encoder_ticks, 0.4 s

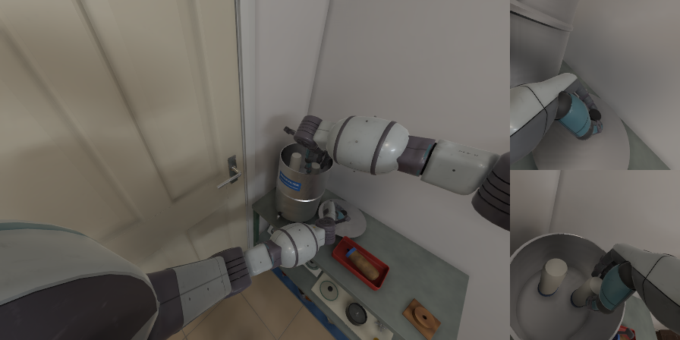R joints 90 15 -99 83 48 -86 103, 775 51 321, 1 -1 -100, 87 -49 1, 46, tips 21 24 153, 30 92 155, 5 90 155. L joints 36 1 -48 56 -39 -29 139, 809 -149 42, 52 -67 -54, -79 -61 0, 11, tips 21 -36 153, 23 -80 154, 9 -56 78. Torso joints 570. Base. Camera 101 35 857, 68 30 -67, 41 -91 0
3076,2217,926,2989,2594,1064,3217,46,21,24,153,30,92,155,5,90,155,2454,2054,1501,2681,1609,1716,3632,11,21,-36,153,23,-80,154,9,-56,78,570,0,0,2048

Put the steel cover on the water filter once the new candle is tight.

3098,2326,900,3053,2657,1421,2741,56,22,20,153,30,97,155,6,97,154,2454,2054,1502,2681,1608,1717,3633,0,25,-64,143,28,-52,144,9,-56,78,570,0,0,2048
